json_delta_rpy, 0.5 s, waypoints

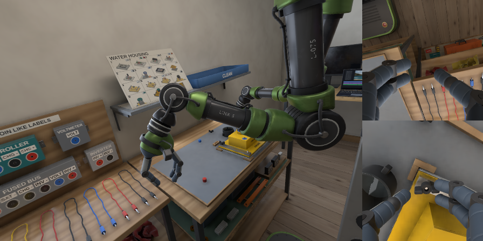R 516 -315 81, -5 -2 -100, -86 -50 6, 32, tips 0 -25 145, 12 24 146, -12 24 146. L 299 458 263, -1 1 -100, 33 94 1, 32, tips 0 25 145, 12 -24 147, -12 -24 147. Base. Camera -73 655 586, 74 -58 -35, -65 -74 -16

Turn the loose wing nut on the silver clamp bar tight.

{"right": {"position": {"x": -34.8, "y": 0.1, "z": -6.2}, "rotation": {"roll": 3.6, "pitch": -7.4, "yaw": -0.2}, "thumb": {"thumb_x": 0.0, "thumb_y": -0.2, "thumb_z": 0.1}, "index": {"index_x": 0.0, "index_y": 0.3, "index_z": 0.1}, "middle": {"middle_x": 0.0, "middle_y": 0.7, "middle_z": 0.0}}, "left": {"position": {"x": -0.2, "y": -0.5, "z": -0.1}, "thumb": {"thumb_x": 0.0, "thumb_y": 0.2, "thumb_z": 0.1}, "index": {"index_x": 0.0, "index_y": 0.1, "index_z": 0.0}, "middle": {"middle_x": 0.0, "middle_y": 0.1, "middle_z": 0.1}}}
